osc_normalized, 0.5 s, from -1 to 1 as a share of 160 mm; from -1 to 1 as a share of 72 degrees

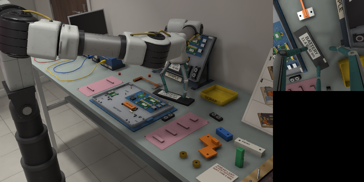R 653 -94 37, 0 0 -100, 75 -66 0, 90, tips 0 -52 200, 44 26 200, -45 26 200. Base. Camera -90 -1066 680, 42 78 -46, 86 -51 -8

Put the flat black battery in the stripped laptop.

[-0.010, 0.076, 0.014, 0.003, 0.000, 0.533, -0.07, 0.000, -0.009, 0.000, 0.007, 0.003, 0.000, -0.006, 0.006, 0.000, 0.000, 0.000, 0.000]
